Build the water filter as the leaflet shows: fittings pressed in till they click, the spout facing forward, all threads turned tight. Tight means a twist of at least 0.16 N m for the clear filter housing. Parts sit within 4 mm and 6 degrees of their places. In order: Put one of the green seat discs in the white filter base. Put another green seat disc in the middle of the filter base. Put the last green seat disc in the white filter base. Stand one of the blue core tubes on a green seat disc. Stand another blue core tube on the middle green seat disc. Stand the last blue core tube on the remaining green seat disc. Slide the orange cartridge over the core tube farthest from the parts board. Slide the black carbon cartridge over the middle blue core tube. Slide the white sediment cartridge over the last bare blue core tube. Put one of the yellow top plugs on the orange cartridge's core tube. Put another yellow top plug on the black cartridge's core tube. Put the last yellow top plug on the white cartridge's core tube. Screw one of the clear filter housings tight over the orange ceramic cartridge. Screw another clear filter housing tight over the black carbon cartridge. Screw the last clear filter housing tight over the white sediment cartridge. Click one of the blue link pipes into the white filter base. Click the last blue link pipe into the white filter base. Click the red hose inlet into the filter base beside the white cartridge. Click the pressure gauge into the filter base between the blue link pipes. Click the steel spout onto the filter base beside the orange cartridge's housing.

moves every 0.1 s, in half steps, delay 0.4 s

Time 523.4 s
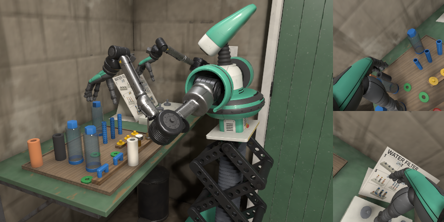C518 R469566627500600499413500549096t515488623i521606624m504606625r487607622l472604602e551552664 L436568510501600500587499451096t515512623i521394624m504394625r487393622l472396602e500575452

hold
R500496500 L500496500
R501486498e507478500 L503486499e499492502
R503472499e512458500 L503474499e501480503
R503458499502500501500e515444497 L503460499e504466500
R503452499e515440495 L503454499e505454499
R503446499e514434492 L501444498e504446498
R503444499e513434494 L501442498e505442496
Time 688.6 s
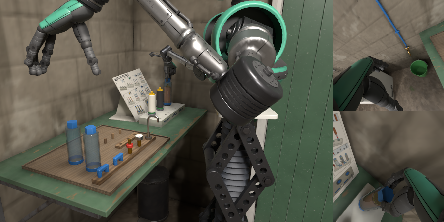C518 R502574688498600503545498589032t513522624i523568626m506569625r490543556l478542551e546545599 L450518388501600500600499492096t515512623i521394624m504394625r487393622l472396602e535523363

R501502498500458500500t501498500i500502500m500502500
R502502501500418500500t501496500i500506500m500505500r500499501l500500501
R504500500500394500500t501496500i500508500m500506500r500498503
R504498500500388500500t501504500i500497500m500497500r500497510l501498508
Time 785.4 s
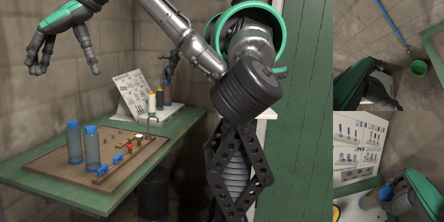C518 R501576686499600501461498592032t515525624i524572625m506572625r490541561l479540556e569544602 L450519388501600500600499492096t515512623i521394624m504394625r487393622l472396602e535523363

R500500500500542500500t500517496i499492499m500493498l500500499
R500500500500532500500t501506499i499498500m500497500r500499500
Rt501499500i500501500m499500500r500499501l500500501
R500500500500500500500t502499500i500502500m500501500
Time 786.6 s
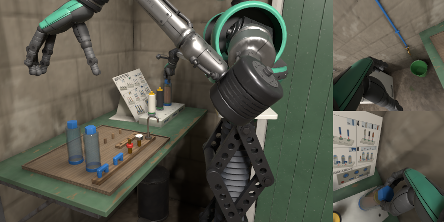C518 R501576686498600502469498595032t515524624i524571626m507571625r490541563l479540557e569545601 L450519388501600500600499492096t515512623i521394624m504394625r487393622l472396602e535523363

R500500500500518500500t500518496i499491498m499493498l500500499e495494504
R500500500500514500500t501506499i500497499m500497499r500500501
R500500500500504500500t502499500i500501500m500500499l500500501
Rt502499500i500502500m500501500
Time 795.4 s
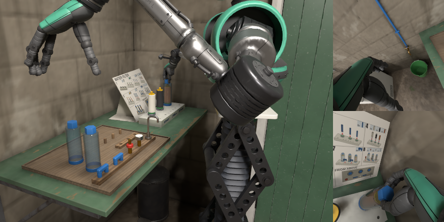C518 R501576686498600501461498592032t514524624i524571625m507571625r490541560l479540555e569544602 L450519388501600500600499492096t515512623i521394624m504394625r487393622l472396602e535523363

Rt502499500i500502500m500501500
R500500500500496500500t502505499i499498500m499498499r500499507l500499506
R500500500500482500500t502515497i499493499m499494498r500500504l501500504
R500500500500472500500t503522494i499489498m499490497r499501500l501501500
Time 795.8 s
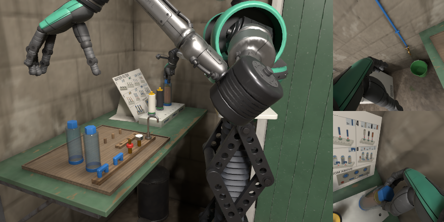C518 R501576686498600501476498597033t513524625i524571625m506572625r490541559l478540553e568544602 L450519388501600500600499492096t515512623i521394624m504394625r487393622l472396602e535523363

R500500500500478500500t502524493i499488497m500489497r500500497l501501497
R500500500500490500500r500500497
Rr500500497l500500498
R500498500500502500500l500500498
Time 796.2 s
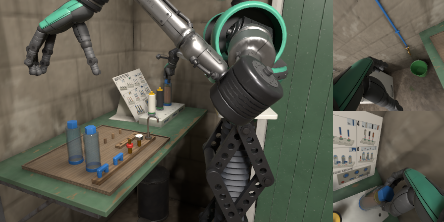C518 R501576686498600501468498595033t514524624i524571625m506572625r490540564l479539558e570544602 L450519388501600500600499492096t515512623i521394624m504394625r487393622l472396602e535523363

R500498500500518500500r500500497l500500498
R498498499500532500500t501517496i499492498m500492498
R500498500500524500500t501506499i499497499m500497499r500500501l500500501
Rt501499500i500501500m499500500
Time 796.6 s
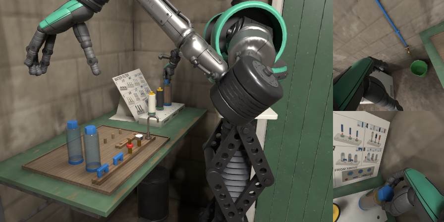C518 R501577686498600501461498592032t514525624i524571625m506572625r490541560l479540554e570544602 L450519388501600500600499492096t515512623i521394624m504394625r487393622l472396602e535523363

R500500500500500500500t502499500i500502500m500501500
R500500500500496500500t503505500i499499500m500498500r500500507l500499506
R500500500500482500500t503514497i499494499m500495498r500500504l501499504
R500500500500472500500t502515497m500494498r500501500l500501500
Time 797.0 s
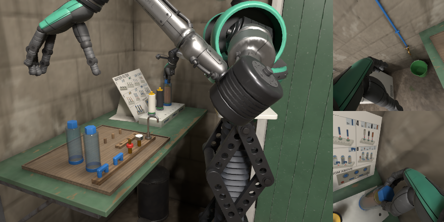C518 R501576686498600501476498597033t513524624i524571625m507572625r490541559l479540553e568544602 L450519388501600500600499492096t515512623i521394624m504394625r487393622l472396602e535523363

R500500500500478500500t501516496i499493499m500493498r500500497l501501497
R500500500500490500500t500516496i499492498m500493498r500500497
Rt500517496r500500497l501501498
R500500500500502500500m500492498l500500498
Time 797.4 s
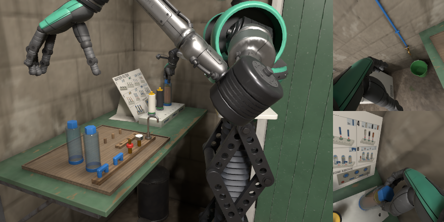C518 R501576686498600501468498595033t515524624i524572625m506572625r490540564l479539558e569544602 L450519388501600500600499492096t515512623i521394624m504394625r487393622l472396602e535523363

R500498500500518500500r499500497l500500498
R499498502500532500500t500513497i499494499m500494499r500500498l500500499
R499500502500524500500t501504499i500498499m500498499r500500501
Rt501499500i500501500m499500500l500500501
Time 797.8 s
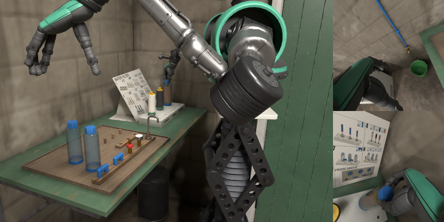C518 R501577686498600501461498592032t514525624i524571625m506572625r491541560l479541555e570544602 L450519388501600500600499492096t515512623i521394624m504394625r487393622l472396602e535523363

R500500500500500500500t502499500i500502500m500501500
R500498500500496500500t503504500i499500501m500499500r500499507l500499506
R500500500500482500500t503510498i499497500m500496499r500500505l500499504
R500500500500472500500t502512498i499496500m500495499r499501500l501500500
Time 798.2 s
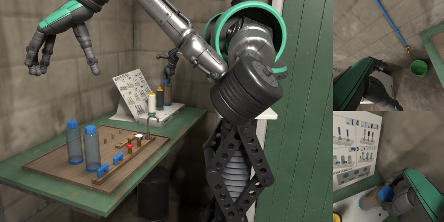C518 R501577686498600501476498597033t512523624i524571625m507573625r490541559l479541553e568544602 L450519388501600500600499492096t515512623i521394624m504394625r487393622l472396602e535523363

R500500500500478500500t501512497i500495499m500495499r500500497
R500500500500490500500t500514497i500494499m500495499r500500497
Rt500516496i500493498m500493498r500500497l500500498
R499500502500502500500t499516496l500500498
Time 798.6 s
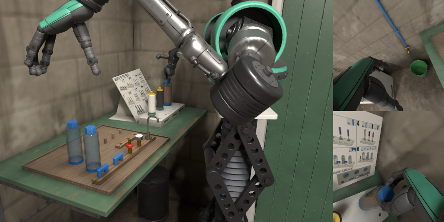C518 R501576686499600501468498595034t514524624i523572625m506573625r490540565l479539558e569544602 L450519388501600500600499492096t515512623i521394624m504394625r487393622l472396602e535523363

R499500502500518500500r500500497l500500498
R500498500500532500500t500512497i499495499m500495498
R498498499500524500500t501504499i500499500m500498500r500500501l500500501
Rt502499500i500501500m499500500
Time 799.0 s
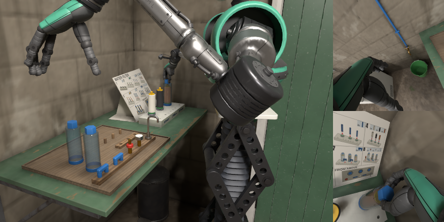C518 R501576686499600501461498592032t514524624i524571625m506572625r490541560l479540554e570544602 L450519388501600500600499492096t515512623i521394624m504394625r487393622l472396602e535523363

R500498500500500500500t502499500i500502500m500501500
R502500501500496500500t503503500i499500500m500499500r500500506l500499506
R500500500500482500500t502509499i499497500m500496499r500500504l501499504
R500500500500472500500t502512498i499495500m500495499r500501500l501500500e515494502
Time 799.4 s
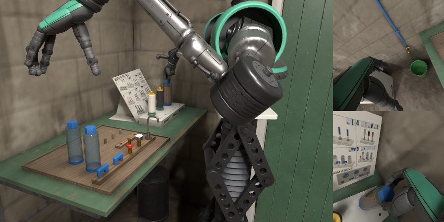C518 R501576686499600501476498597034t512524624i524571625m507573625r490540559l479540554e568544602 L450519388501600500600499492096t515512623i521394624m504394625r487393622l472396602e535523363

R500500500500478500500t502512498m500495499r500500497
R500500500500490500500t501513497i500494499m500494498
Rt501515496i500492498m500493498r500500497l500500498
Rl500500498
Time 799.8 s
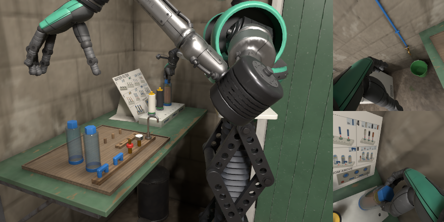C518 R501576686499600501468498595034t514524624i523572625m506573625r490540564l479539558e569544602 L450519388501600500600499492096t515512623i521394624m504394625r487393622l472396602e535523363

Rr500500497l500501498
Rr499501497l500501498
R499500502500518500500
R497500501500548500500
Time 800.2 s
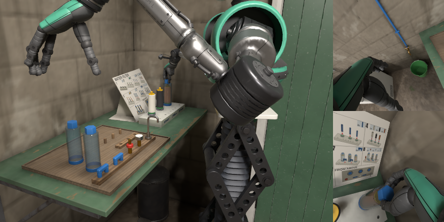C518 R501576686499600501461498592032t514524624i524571625m506572625r491541560l479540555e570543602 L450519388501600500600499492096t515512623i521394624m504394625r487393622l472396602e535523363

R497498501500552500500t501508498i499497499m500497499
Rt501500500i500501500m499500500r501499501l500500501
Rt502499500m500501500
R500498500t502499500i500502500m500502500
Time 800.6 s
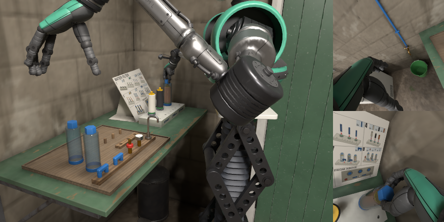C518 R501577686498600501470498595032t514524624i524571625m507572625r490541557l478541552e568544602 L450519388501600500600499492096t515512623i521394624m504394625r487393622l472396602e535523363

R501500498500488500500t503506499i499499500m500498500r499500507l501498506
R500500500500466500500t502511498i499496499m500495499r499500504l501499504
R500500500500462500500t502511498i499495500r499501500l501500500
R502500501502478501500t501512498i500494500m500494499r500500497
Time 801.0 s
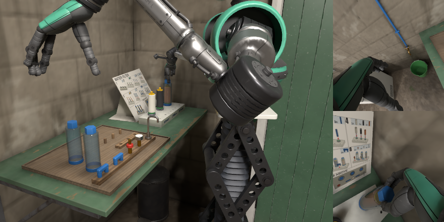C518 R501576686498600501488499599035t513522624i524572625m506573625r491540558l478541553e566544602 L450519388501600500600499492096t515512623i521394624m504394625r487393622l472396602e535523363

Rt500514497i500494499m500494498r500500497
R500500500t500515496i500493498m500494498r500501497l500500498
R498500499500506500500t500516496i499493498r500501497l500500498
R500500500498516499500m500493498
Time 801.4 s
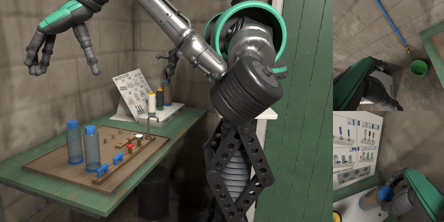C518 R501576686499600501468498595033t515524624i523572625m506573625r490541561l479540556e569544602 L450519388501600500600499492096t515512623i521394624m504394625r487393622l472396602e535523363

R499500502498518499500t500508498i499496499m500496499r500499500
R499500502500508500500t501500500i500500501m500499500r500499502l500500501
Rt501499500i500501500m500501500
R500500500500498500500t502499500i500502500m500502500
